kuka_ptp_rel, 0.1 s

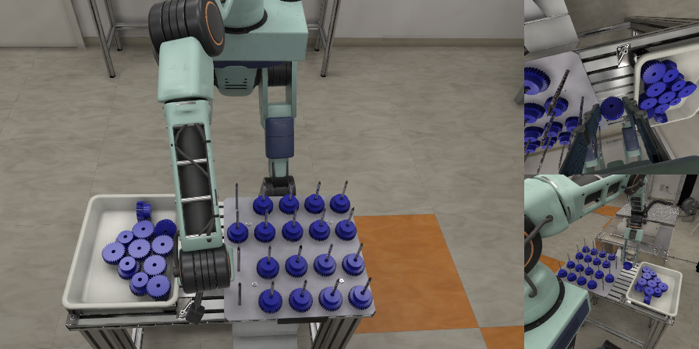R joints 13 80 19 55 -25 79 4, 526 -67 75, -50 -6 -86, 8 -100 3, 49. Torso joints 347. Base. Camera 958 -6 871, -64 6 -76, 5 100 4

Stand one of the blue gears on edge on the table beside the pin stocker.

PTP_REL {A1 -0.36, A2 1.11, A3 0.00, A4 -1.29, A5 0.09, A6 0.56, A7 -0.47}
GRIP(38.7)
